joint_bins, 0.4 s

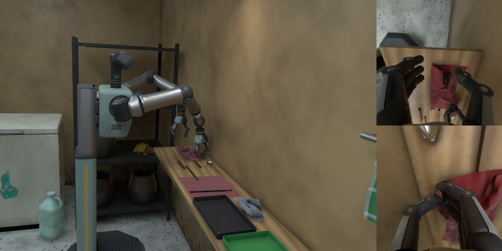R joints 109 1 -129 79 -53 15 -9, 618 -9 26, 17 0 -99, -99 2 -17, 0, tips 0 -6 143, 23 3 144, 0 11 147, -23 3 145. L joints 118 39 -124 105 -69 16 -29, 528 242 92, 1 0 -100, 100 -2 1, 63, tips 0 41 145, 23 -39 147, 0 -40 146, -23 -40 146. Torso joints 709. Base. Camera -91 -1903 691, 29 93 -23, 96 -29 6

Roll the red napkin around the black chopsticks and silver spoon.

129 130 129 134 129 120 132 12 128 118 132 128 134 130 128 134 130 128 134 130 126 125 131 133 129 125 136 103 128 125 128 128 132 128 128 132 128 128 132 128 128 128 128 128
